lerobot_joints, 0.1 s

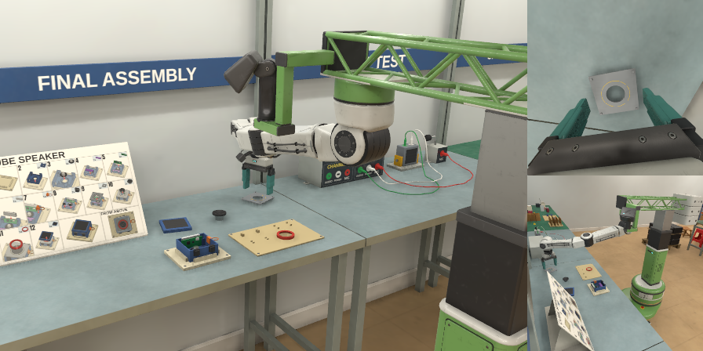R joints -8 77 82 34 -76 -84 44, 975 -149 48, 0 1 -100, 94 35 0, 94. Torso joints 376. Base. Camera -604 938 732, 78 -55 -31, -57 -82 3
{"j1.pos": -8.5, "j2.pos": 77.0, "j3.pos": 82.3, "j4.pos": 34.3, "j5.pos": -76.1, "j6.pos": -83.8, "j7.pos": 43.6, "grip.pos": 100, "t1.pos": 375.6, "forward.pos": 0.0, "left.pos": 0.0, "turn_left.pos": 0.0}

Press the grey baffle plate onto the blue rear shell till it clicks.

{"j1.pos": -7.8, "j2.pos": 76.2, "j3.pos": 82.1, "j4.pos": 32.9, "j5.pos": -75.6, "j6.pos": -82.6, "j7.pos": 44.3, "grip.pos": 100, "t1.pos": 375.6, "forward.pos": 0.1, "left.pos": 0.2, "turn_left.pos": 0.0}
